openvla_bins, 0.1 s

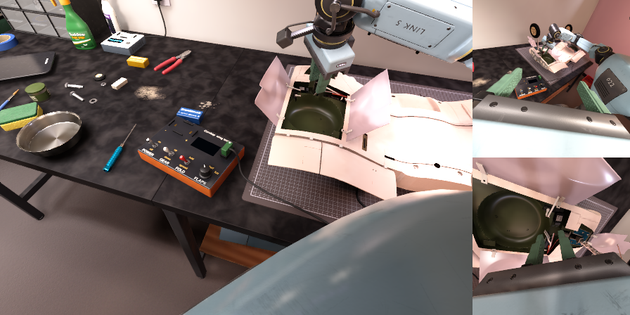R 188 -175 547, 13 39 91, -26 -88 41, 28. L -333 -129 171, 88 -9 47, 41 67 -62, 110. Camera 1323, 0 -64 -77

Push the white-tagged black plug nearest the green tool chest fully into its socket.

128 128 129 129 139 137 65 128 128 128 128 128 128 255
